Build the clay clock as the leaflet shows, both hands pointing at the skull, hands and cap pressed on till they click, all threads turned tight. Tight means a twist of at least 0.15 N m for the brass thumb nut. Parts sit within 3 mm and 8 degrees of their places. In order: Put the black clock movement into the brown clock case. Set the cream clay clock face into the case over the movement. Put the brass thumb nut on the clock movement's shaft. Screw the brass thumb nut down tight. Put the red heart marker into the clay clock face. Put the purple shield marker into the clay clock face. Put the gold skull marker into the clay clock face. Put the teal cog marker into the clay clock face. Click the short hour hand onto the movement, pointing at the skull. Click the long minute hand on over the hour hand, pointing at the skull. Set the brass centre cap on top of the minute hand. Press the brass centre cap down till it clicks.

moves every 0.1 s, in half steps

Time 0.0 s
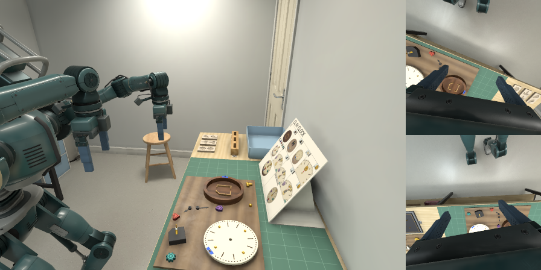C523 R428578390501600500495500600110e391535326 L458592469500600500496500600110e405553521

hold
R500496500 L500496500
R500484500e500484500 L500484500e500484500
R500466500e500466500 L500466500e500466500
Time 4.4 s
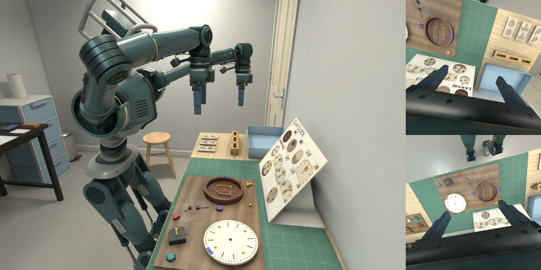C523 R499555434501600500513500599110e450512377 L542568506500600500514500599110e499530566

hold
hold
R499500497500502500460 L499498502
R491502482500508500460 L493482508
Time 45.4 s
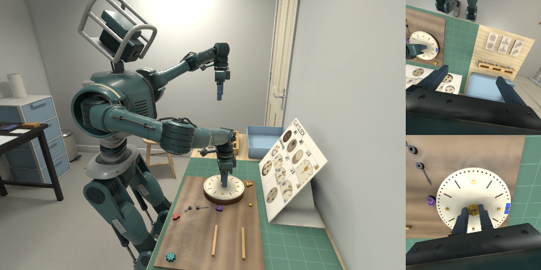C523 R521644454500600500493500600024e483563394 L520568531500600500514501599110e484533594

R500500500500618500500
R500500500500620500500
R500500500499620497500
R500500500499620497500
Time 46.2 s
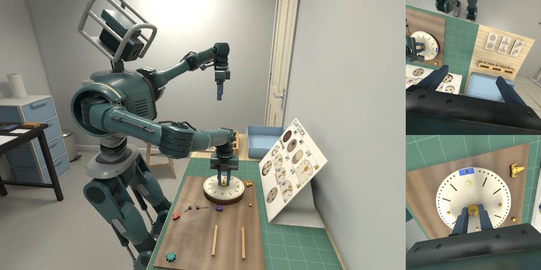C523 R521644454501600500598499480023e482565393 L520568531500600500514501599110e484533594

R500500500500620500500
R500500500500620500500
R500500500500620500500
R500500500501620498500
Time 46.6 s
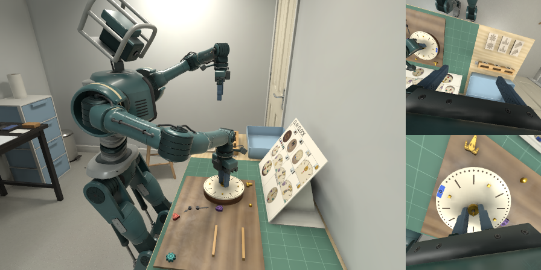C523 R521644454500600500547500412023e482568393 L520568531500600500514501599110e484533594

R500500500499620497500e500502500
R500500500498618499500
R500500500500618500500
R500500500500620500500
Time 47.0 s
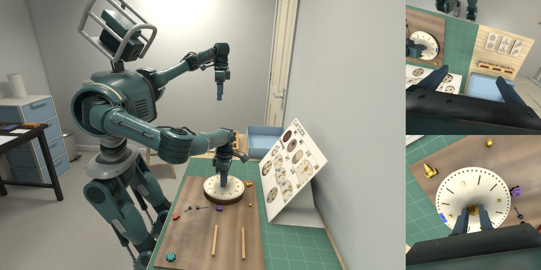C523 R521644454501600500463500407023e481569393 L520568531500600500514501599110e484533594

R500500500500620500500
R500500500500620500500
R500500500498620499500
R500500500498612499500
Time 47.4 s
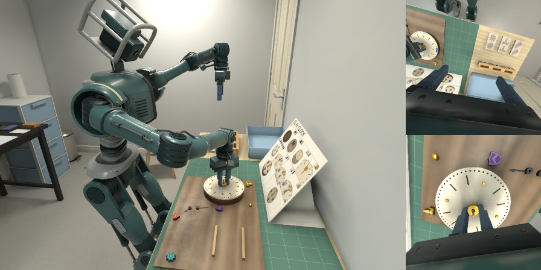C523 R521644454500600500405500469023e481572392 L520568531500600500514501599110e484533594

R500500500500570500500
R500500500500526500500
hold
hold
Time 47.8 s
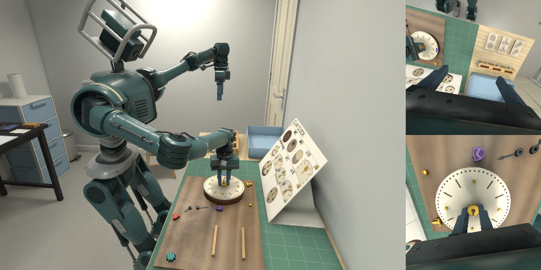C523 R521644454500600500401500489023e480573393 L520568531500600500514501599110e484533594

R500500500500500500511
hold
hold
hold
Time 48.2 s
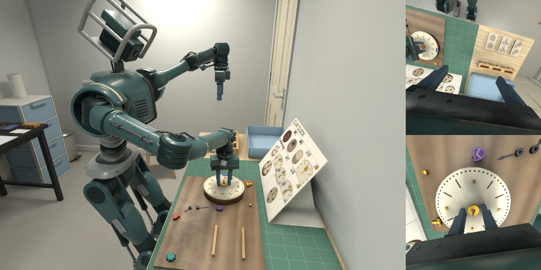C523 R521644454500600500401500489034e480573393 L520568531500600500514500599110e484533594

R500500500500492500500
R500500500500452500500e503486499
R500498500500410500500
R500498500500388500500
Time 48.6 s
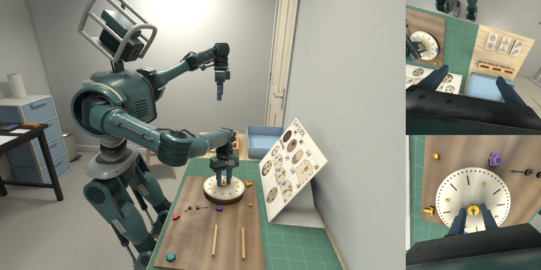C523 R521644454501600499414500448034e481571393 L520568531500600500514501599110e484533594

R499500502500384500500
R500500500500384500500
R500500500500384500500
R500500500499384502500
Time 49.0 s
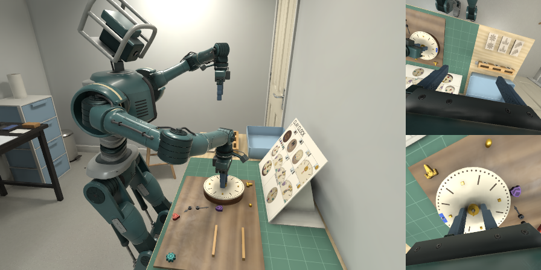C523 R521644454501600500482500402034e481569393 L520568531500600500514501599110e484533594

R500500500499384502500e502488501
R500500500500384500500
R500500500500384500500
R500500500500384500500
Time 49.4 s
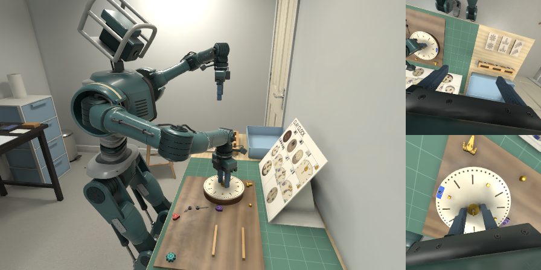C523 R521644454501600500562499422034e482567393 L520568531500600500514500599110e484533594

R500500500500382500500
R500500500499382502500e502490501
R500500500499384502500
R502500501500384500500
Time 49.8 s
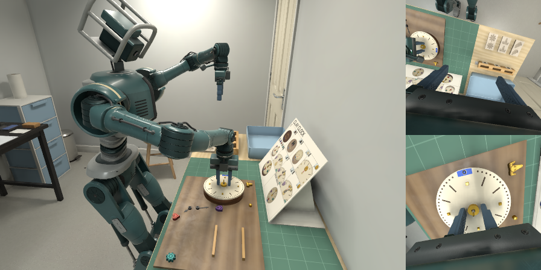C523 R521644454501600500600499496034e482566393 L520568531500600500514501599110e484533594

R500502500500384500500
R501500498499384502500e503488503
R500500500499384502500
R500500500500384500500
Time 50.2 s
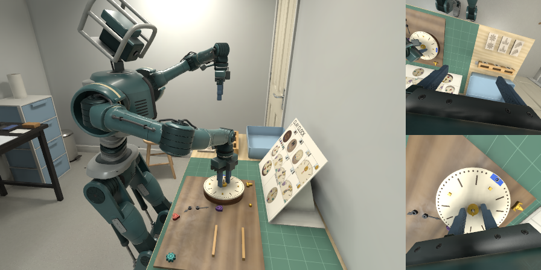C523 R521644454501600500569500572034e483564394 L520568531500600500514501599110e484533594

R498502499500384500500
R501500498500382500500
R500500500499382502500
R500500500499384502500
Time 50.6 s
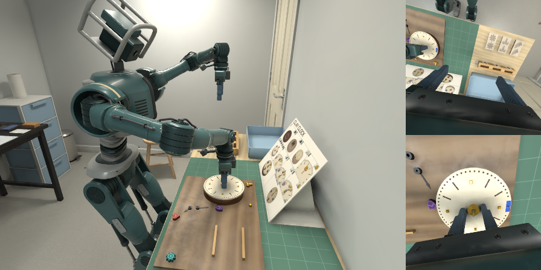C523 R521644454500600500491500600034e483563394 L520568531500600500514500599110e484533594

R502500501500392500482e504490506
R502500501500430500500
hold
hold
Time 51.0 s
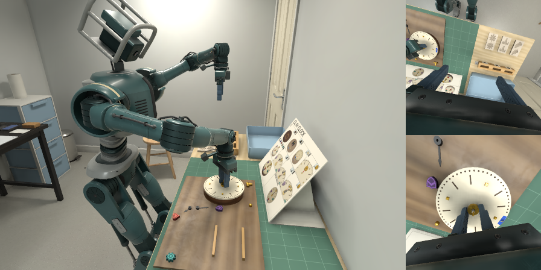C523 R521644454501600500451500587025e483562394 L520568531500600500514501599110e484533594

R498500499500508500500
R498500499500548500500
R500500500500592500500
R500500500500616500500
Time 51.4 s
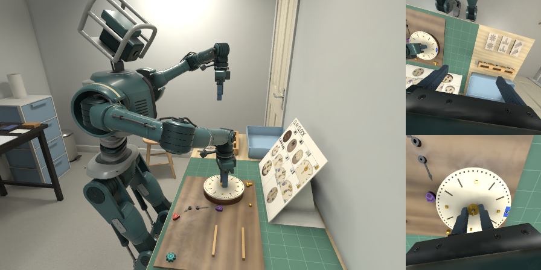C523 R521644454500600500494500600025e483563394 L520568531500600500514501599110e484533594

R500500500500620500500
R500500500501620498500
R500500500501618498500
R500500500500618500500
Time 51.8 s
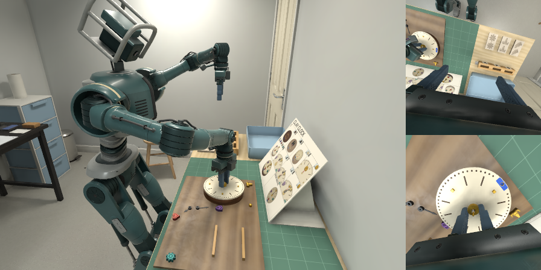C523 R521644454501600500572500569025e483564394 L520568531500600500514500599110e484533594

R500500500500620500500
R499500502501620498500e500502500
R499500502501620498500
R500500500501620498500
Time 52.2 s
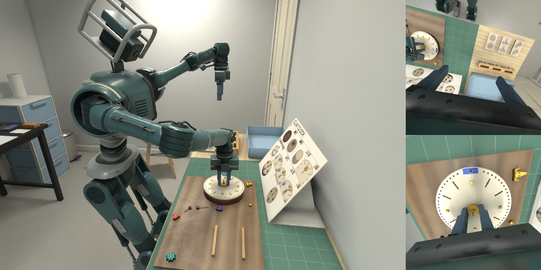C523 R521644454501600500599499489025e482565393 L520568531500600500514500599110e484533594

R500500500501620498500
R500500500501618498500
R500500500500618500500
R502500501500620500500
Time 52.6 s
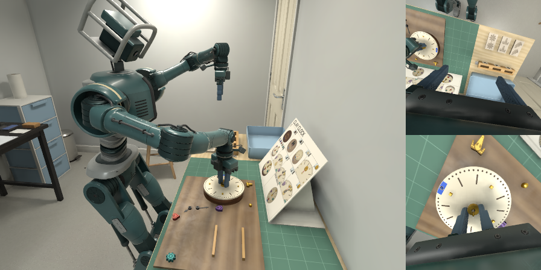C523 R521644454500600500556500417025e482568393 L520568531500600500514501599110e484533594

R502500501500620500500e498506499
R502500501501620498500
R500500500501620498500
R500500500500620500500
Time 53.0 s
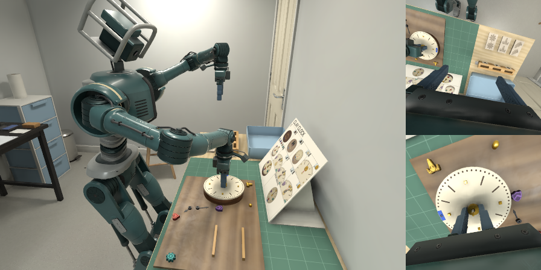C523 R521644454501600500482501402025e481569392 L520568531500600500514500599110e484533594

R500500500500618500500
R500500500500618500500e501504503
R500500500500620500500
R500500500500620500500
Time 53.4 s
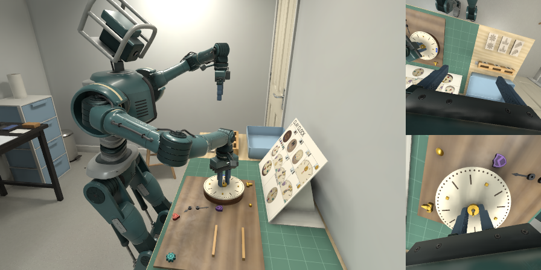C523 R521644454501600500408501460025e481571392 L520568531500600500514501599110e484533594

R500500500500612500500
R500500500500572500500
hold
hold
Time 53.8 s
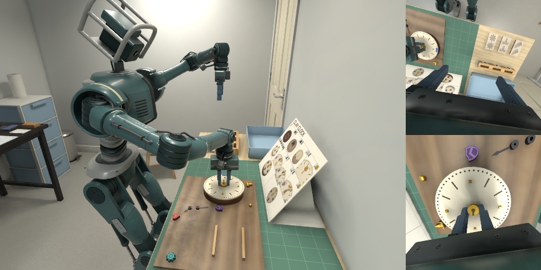C523 R521644454501600500400501501025e480573392 L520568531500600500514501599110e484533594

hold
R500500500500500500510
R500500500500500500509
hold
hold
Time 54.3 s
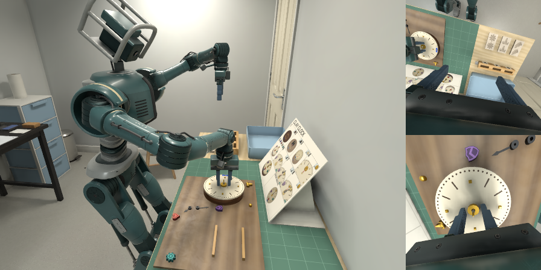C523 R521644454501600500400501501034e480573392 L520568531500600500514500599110e484533594

R500500500500476500500
R500498500500434500500
R500498500500402500500
R500498500500390500500
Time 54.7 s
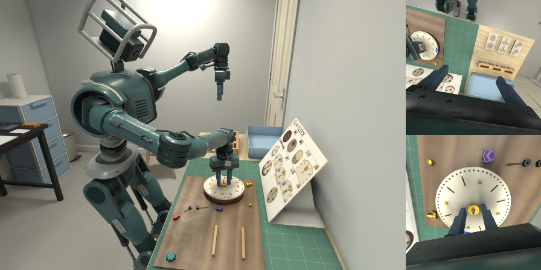C523 R521644454501600500408501461034e480572392 L520568531500600500514500599110e484533594

R500500500500388500500
R500500500500388500500e504484501
R500500500498390499500
R500500500498390499500
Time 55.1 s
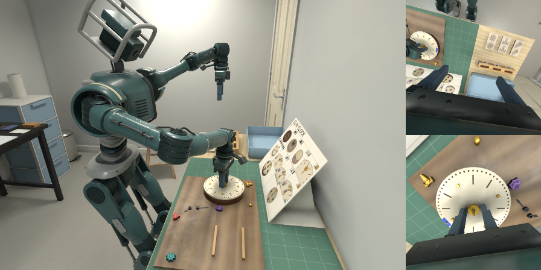C523 R521644454501600500465500406034e481569393 L520568531500600500514501599110e484533594

R500500500500390500500
R500500500500388500500
R500500500499388502500
R500500500499390502500
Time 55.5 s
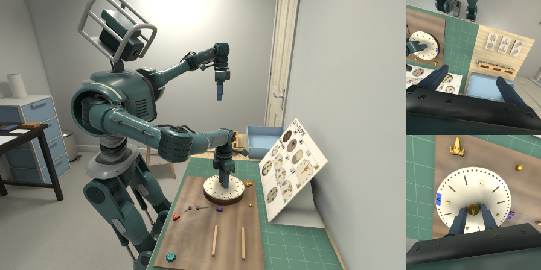C523 R521644454501600500535500406034e482568393 L520568531500600500514500599110e484533594

R500500500500390500500
R500502500500390500500e501488498
R501500498500388500500
R500500500500388500500
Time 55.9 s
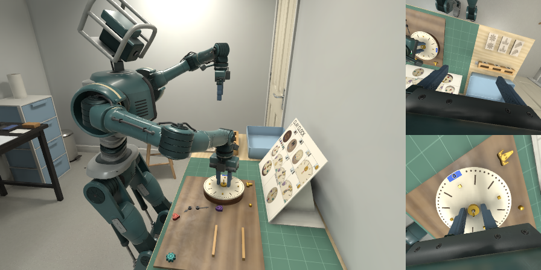C523 R521644454501600500592499460034e482566393 L520568531500600500514500599110e484533594

R500500500500390500500
R500500500499390502500
R500500500499390502500
R500500500500390500500e503490503
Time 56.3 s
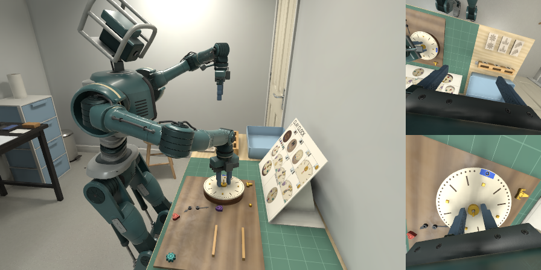C523 R521644454500600500588500548034e482565394 L520568531500600500514501599110e484533594

R500500500500388500500
R500500500500388500500
R500502500500390500500
R501500498500390500500
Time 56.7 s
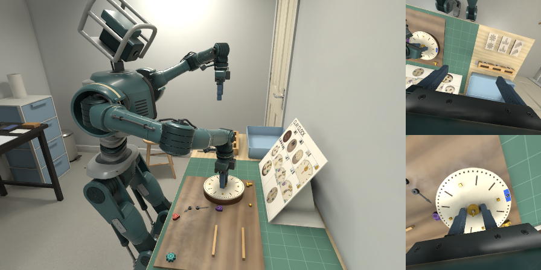C523 R521644454501600500525500597034e483564394 L520568531500600500514500599110e484533594

R500500500499388502500
R500500500499388502500
R502500501500414500466e504490506
R502500501500458500500
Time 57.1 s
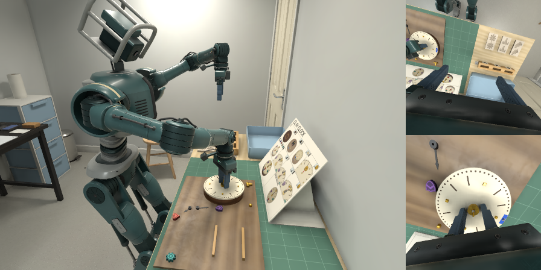C523 R521644454500600500453500588032e483563394 L520568531500600500514500599110e484533594

R500500500500488500500
hold
hold
hold
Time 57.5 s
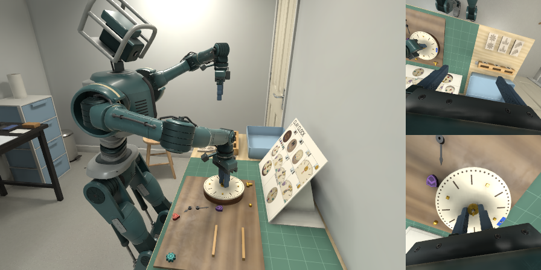C523 R521644454501600500448500585023e483562394 L520568531500600500514501599110e484533594

R500500500500524500500
R500500500500568500500
R498500499500600500500
R498500499500608500500
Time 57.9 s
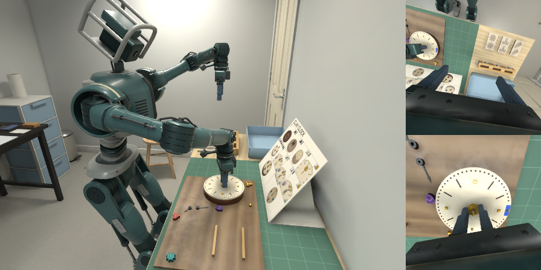C523 R521644454501600500497500600023e483563394 L520568531500600500514501599110e484533594

R500500500500610500500
R500500500500610500500
R500500500500610500500
R500500500500610500500
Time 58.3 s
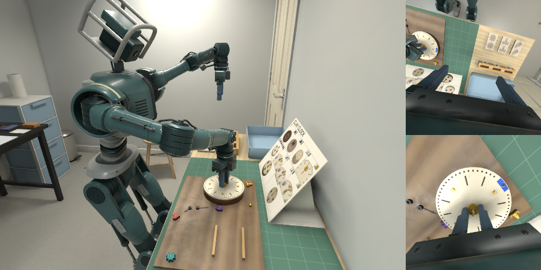C523 R521644454500600500570500572023e483564394 L520568531500600500514500599110e484533594

R499500502501612498500
R499500502501612498500
R499500502500610500500
R499500502500610500500e501502503
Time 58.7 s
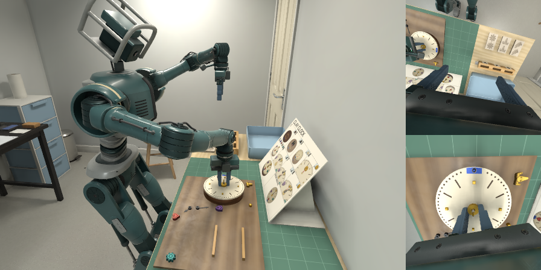C523 R521644454500600500600500509023e482566393 L520568530500600500514500599110e484533594

R499500502501610498500
R500500500501610498500
R500500500500610500500
R500500500500612500500
